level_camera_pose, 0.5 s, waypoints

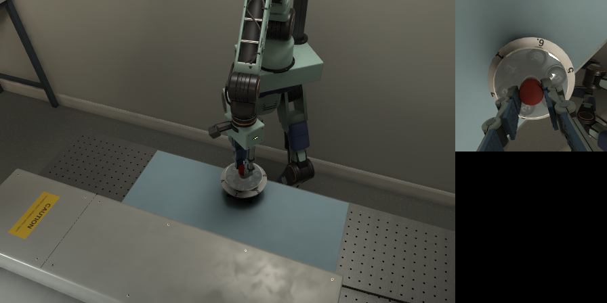R 25 829 714, 0 100 -1, -58 1 82, 31. Camera 941, -2 73 68, 100 2 0
R506707428500600499442501582031

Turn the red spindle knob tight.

R506707428500600500543501590020
